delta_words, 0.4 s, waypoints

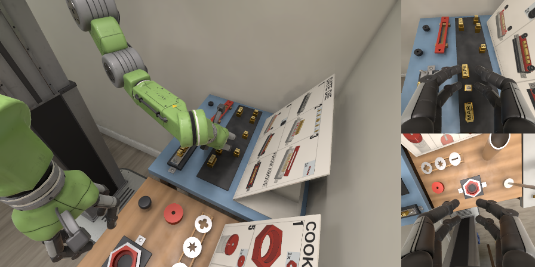R -188 374 117, 5 100 1, -64 4 -76, 30, tips 18 -23 147, 18 22 146, -18 22 146, -18 -23 147. L 81 483 445, 38 73 57, 83 0 -56, 23, tips 18 20 147, 18 -20 147, -18 -20 147, -18 20 146. Base. Camera 566, 1 72 69, 100 -2 0

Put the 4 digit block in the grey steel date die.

R right 0 tipaway 0 open 1i500501500m500501500r500500500 L right 1 down 35 tipaway 0i500500500m500500500r500499500 B500500500
